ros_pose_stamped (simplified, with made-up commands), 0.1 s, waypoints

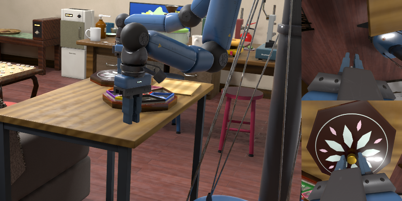R 625 -283 51, 0 0 -100, 9 -100 0, 39. L 280 540 100, 0 0 -100, -47 -88 0, 16. Base. Camera -121 1678 480, 28 -92 -26, -95 -30 5
right_pose: {position: {x: 0.6248, y: -0.2828, z: 0.0511}, orientation: {x: -0.999, y: -0.047, z: 0.002, w: 0.000}}
right_gripper: {position: 0.0393}
left_pose: {position: {x: 0.2801, y: 0.5398, z: 0.1002}, orientation: {x: 0.970, y: -0.243, z: 0.001, w: 0.001}}
left_gripper: {position: 0.0162}
base: {forward: 0.0000, left: 0.0000, turn_left: 0.000}

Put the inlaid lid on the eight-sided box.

right_pose: {position: {x: 0.6246, y: -0.2827, z: 0.0489}, orientation: {x: -0.999, y: -0.042, z: 0.001, w: 0.000}}
left_pose: {position: {x: 0.2800, y: 0.5393, z: 0.0996}, orientation: {x: 0.971, y: -0.240, z: 0.000, w: -0.003}}
left_gripper: {position: 0.0171}
base: {forward: -0.0001, left: -0.0003, turn_left: 0.001}
